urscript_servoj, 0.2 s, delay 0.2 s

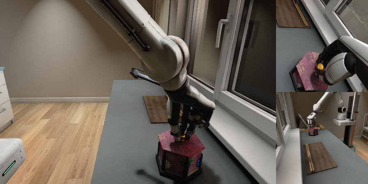R joints -12 24 109 48 22 -79, 654 209 847, 2 1 -100, 79 61 2, 16, tips 21 47 176, 35 86 178, 9 83 177, -15 61 80, -31 59 72. Torso joints 460. Base. Camera 474 -246 1145, 7 94 -32, 100 -7 2
servoj([-0.2136, 0.4221, 1.8987, 0.8399, 0.3866, -1.3720])
rq_move(225)
set_thumb([0.021, 0.047, 0.176])
set_index([0.035, 0.086, 0.178])
set_middle([0.009, 0.083, 0.177])
set_ring([-0.015, 0.061, 0.080])
set_little([-0.031, 0.059, 0.072])
set_torso([0.460])
set_base([0.000, 0.000, 0.0000])

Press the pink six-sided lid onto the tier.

servoj([-0.2131, 0.4454, 1.8958, 0.8663, 0.3785, -1.3958])
rq_move(253)
set_thumb([0.026, 0.077, 0.165])
set_index([0.031, 0.066, 0.171])
set_middle([0.008, 0.072, 0.172])
set_ring([-0.015, 0.061, 0.079])
set_little([-0.030, 0.059, 0.073])
